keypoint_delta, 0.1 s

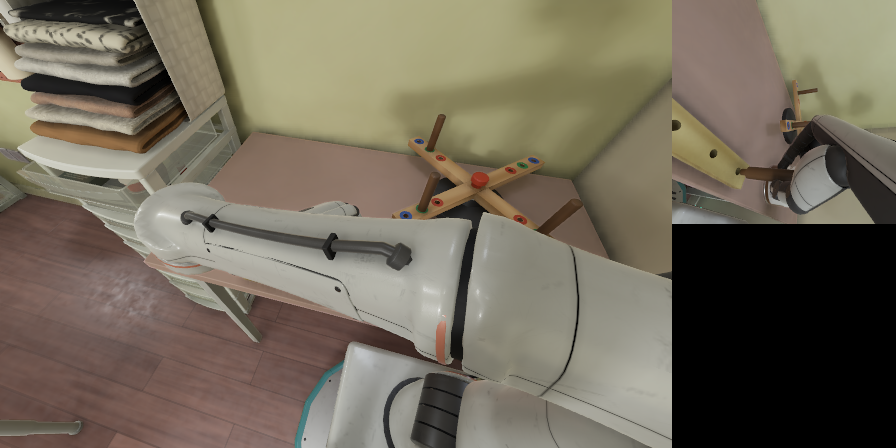R 34 429 238, 59 77 -25, 45 -5 89, 6, tips 21 45 176, 23 84 178, 9 62 94, -14 58 83, -30 58 75. Camera 558, 0 78 63, 100 0 0

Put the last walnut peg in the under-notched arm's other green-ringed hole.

R499486501505500504499500493t501513497i502488497m500500497r500501498l500501497
